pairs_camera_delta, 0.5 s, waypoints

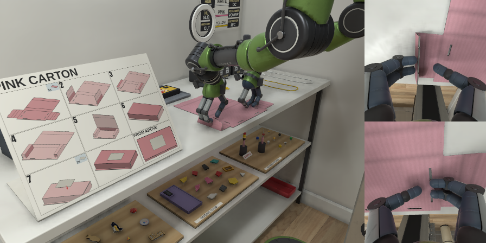R 267 -53 1192, -3 92 38, 70 -26 67, 14, tips 0 -15 125, 12 16 127, -12 16 126. L 107 -7 1031, 1 91 41, 70 -30 65, 30, tips 0 23 129, 12 -23 131, -12 -25 132. Base. Camera 429, 0 -92 -40

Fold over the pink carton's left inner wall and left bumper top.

R: position x=+1 y=+11 z=+2 rotation rx=-0.5 ry=+0.1 rz=-0.2 grip=+10 thumb thumb_x=+0 thumb_y=-7 thumb_z=+5 index index_x=+0 index_y=+3 index_z=+4 middle middle_x=+0 middle_y=+3 middle_z=+4 | L: position x=-3 y=+23 z=+7 rotation rx=+3.6 ry=+1.5 rz=-3.2 grip=-2 thumb thumb_x=+0 thumb_y=+0 thumb_z=+0 index index_x=+0 index_y=+0 index_z=+0 middle middle_x=+0 middle_y=+3 middle_z=-1 | base forward=+0 left=+0 turn_left=+0.0
